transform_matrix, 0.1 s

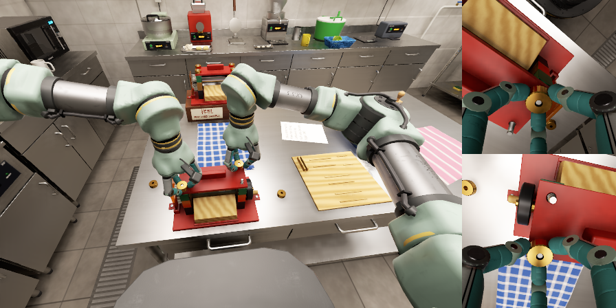R 478 -81 156, -1 0 -100, 33 94 0, 24, tips 0 -19 146, 18 10 146, -17 10 146. L 417 87 156, 0 0 -100, -92 39 0, 24, tips 0 20 146, 17 -10 146, -17 -10 146. Base. Head -7 45. Camera 108 -10 570, 70 -9 -71, -12 -99 0
right matrix: -0.944 0.329 -0.006 0.478 0.329 0.944 0.002 -0.081 0.006 0.000 -1.000 0.156; gripper: 0.024; thumb: 0.000 -0.019 0.146; index: 0.018 0.010 0.146; middle: -0.017 0.010 0.146
left matrix: -0.388 -0.922 -0.002 0.417 -0.922 0.388 -0.004 0.087 0.005 0.000 -1.000 0.156; gripper: 0.024; thumb: 0.000 0.020 0.146; index: 0.017 -0.010 0.146; middle: -0.017 -0.010 0.146
base: 0.000 0.000 0.000
head: -0.121 0.778

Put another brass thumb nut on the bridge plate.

right matrix: -1.000 0.012 -0.007 0.478 0.012 1.000 0.000 -0.080 0.007 0.000 -1.000 0.158; gripper: 0.023; thumb: 0.000 -0.020 0.146; index: 0.019 0.011 0.146; middle: -0.018 0.011 0.146
left matrix: -0.075 -0.997 -0.002 0.417 -0.997 0.075 -0.004 0.087 0.004 0.001 -1.000 0.157; gripper: 0.023; thumb: 0.000 0.021 0.146; index: 0.018 -0.011 0.146; middle: -0.018 -0.010 0.146
